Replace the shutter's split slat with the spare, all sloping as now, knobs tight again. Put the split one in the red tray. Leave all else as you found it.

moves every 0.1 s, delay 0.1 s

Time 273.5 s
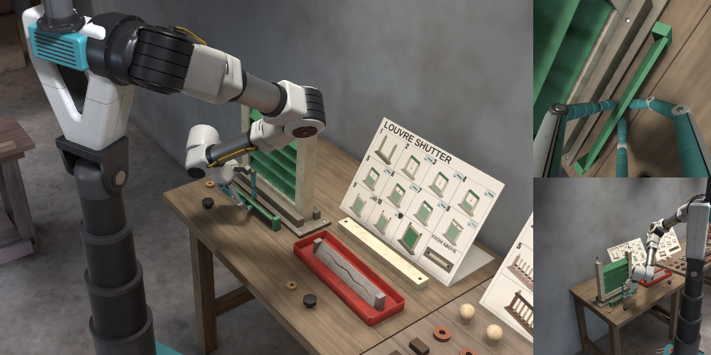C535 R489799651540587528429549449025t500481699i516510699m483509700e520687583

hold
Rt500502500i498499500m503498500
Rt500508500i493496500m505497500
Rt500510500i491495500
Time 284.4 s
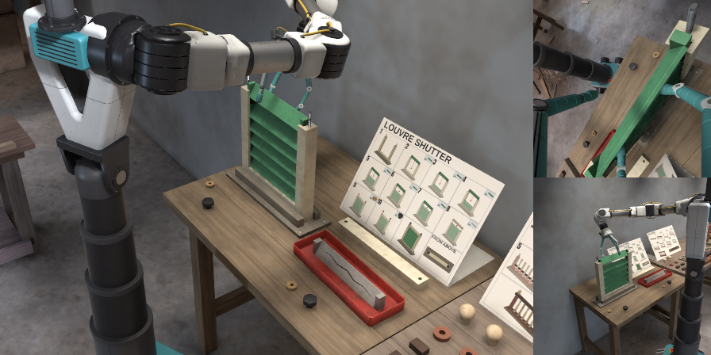C535 R506723661457586471570552549110t500447700i561532697m447531698e531654590

R490501494500500498500t500483500i501504503m487507501
R490501494t500483500i502504503m482508500
R491502494t500483500i508505502m479509499
R494502496501501499500t500486500i511505501m481509498
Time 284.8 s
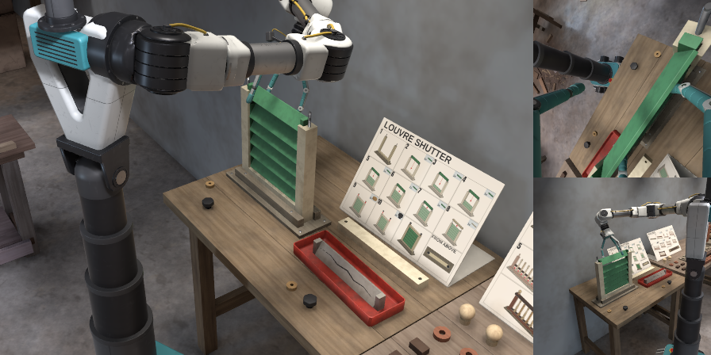C535 R503724660459586471571550549144t500424700i568540699m430541700e532655588

R497503498t500492500i509504501m495502500
R500505500i505502500m504498501
R500507501500500500500m508496501
R500508501i498498500m506496501
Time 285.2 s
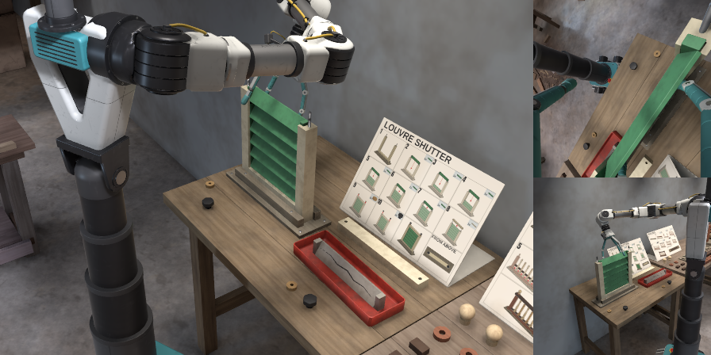C535 R503725659459587472572549549166t500413700i579546700m422545699e533655587

R499506501i497498500m504497501
R499503500i497498500
R499501500
Rm500499500
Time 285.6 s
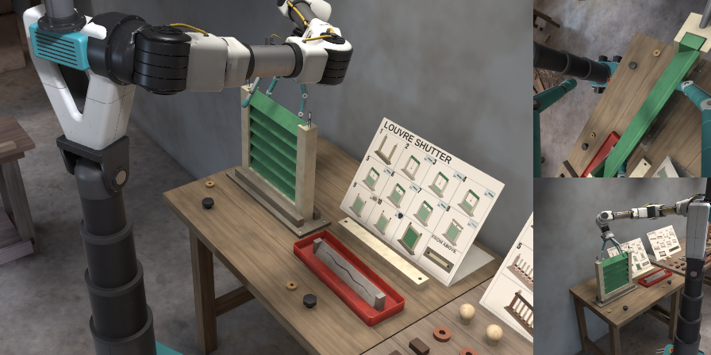C535 R503728660459587472571550549160t500413700i575543700m426543700e532657588

hold
Rm499501500
hold
R500496500m499501500
R502492502
R506484504
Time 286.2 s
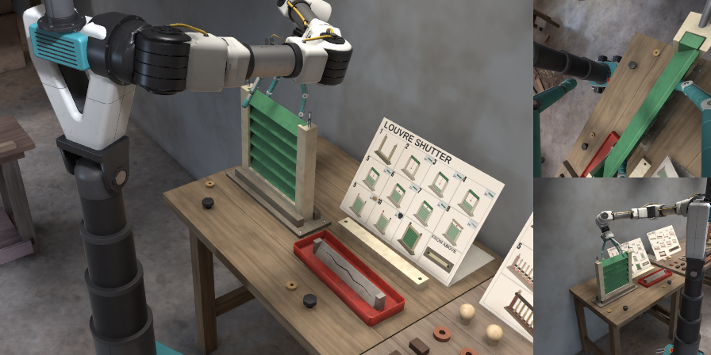C535 R503728660459587472571550549160t500413700i575543700m425543700e532657588

R509477507
R517469505t500505500i495497500m504497500
R526464499501500498500t500511500i490495500m509495500e505477500
R534467485502500497500t500511500i490494500m509494500e515471483
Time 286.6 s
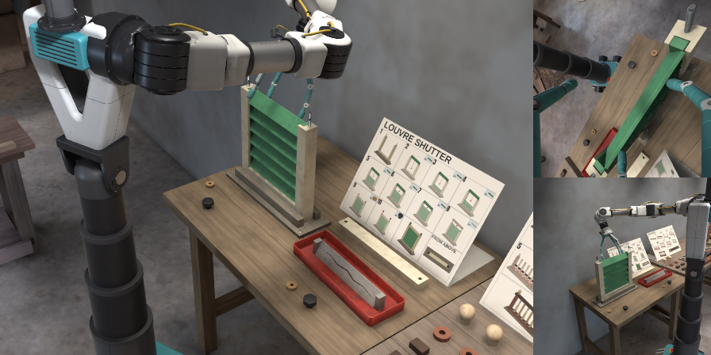C535 R508720662459587472572550549154t500417700i572542700m428542700e532654589

R539480467503500495500t500511500i490494500m509495500e523477465
R541494452503500495500t500511500i490494500m509494500e527486449
R542502444504500494500t500511500i490494500m510495500
R542504442504500494500t500511500i490494500m510495500
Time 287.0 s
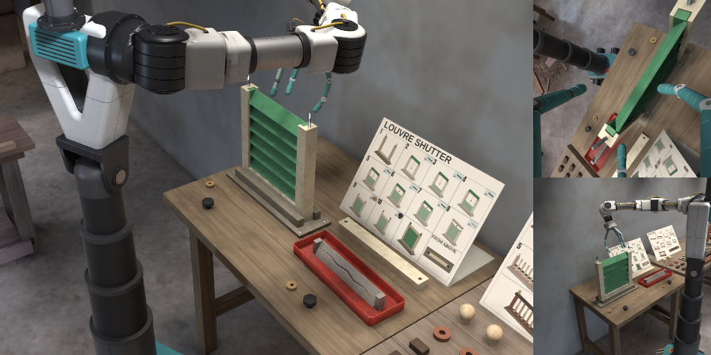C535 R521715651464590475574544551123t500432700i559534700m440534700e538646580

R541505442504500494500t500511500i490494500m510495500
R541506443504499494500t500511500i489494500m510494500
R541509444504500494500t500512500i489494500m510494500
R541514446504500493500t500505500i496498500m509495500
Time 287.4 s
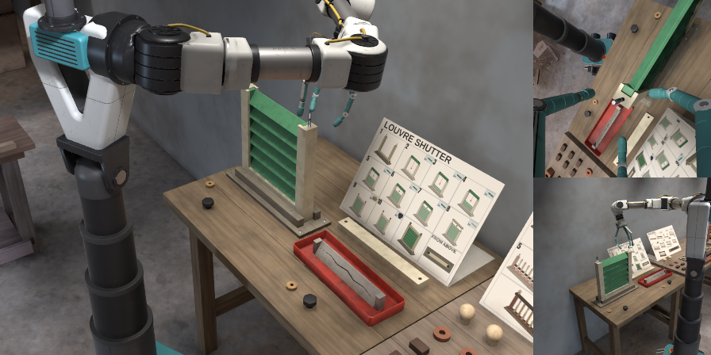C535 R536717633470593480577536553095t500446700i546526699m453528700e545645558

R541521448504500493500t500505500i496498500m504497500e505499447
R540530453504500493500
R538539459504499493500t500508499i490494499m507495499
R535547465505500493500t500502500i498499500m503498500
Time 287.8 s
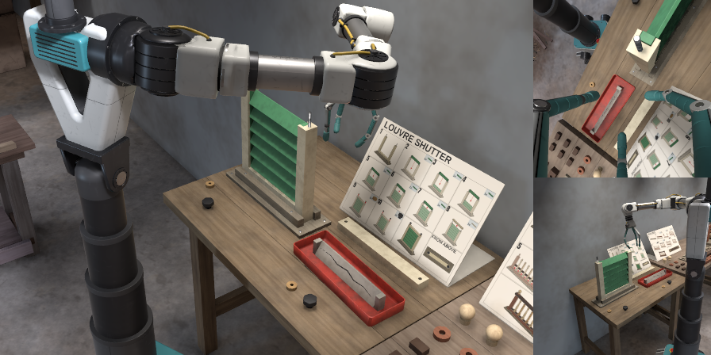C535 R550725617477596485579528554082t500453700i540524699m459524700e547645540

R532553472505500492500t500499500i501501500m501500500
R529558478505500492500m497502500
R526561482504500493500
R525563485504500493500i501500500
